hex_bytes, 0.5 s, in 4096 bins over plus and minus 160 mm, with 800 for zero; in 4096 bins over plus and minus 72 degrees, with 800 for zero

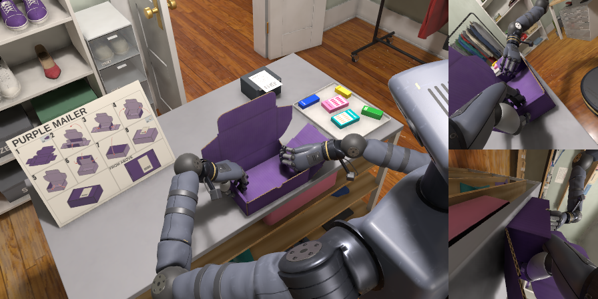R 121 950 841, -55 48 68, -78 -1 -62, 0, tips 16 40 123, 21 52 126, 3 51 124, -12 49 122, -27 49 109. L -44 935 703, 8 100 5, -85 10 -52, 12, tips 16 -37 122, 21 -63 125, 4 -64 125, -13 -63 121, -28 -63 109. Base. Camera 988, -6 73 68, 100 8 0

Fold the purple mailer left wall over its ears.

800800800800800800FFF7F38017FF8017F67F48007F17F28008008008008008007F98127E38BE7F57FCFFF7F580280F8008137F78078087F08008008007FF8217F4800800800
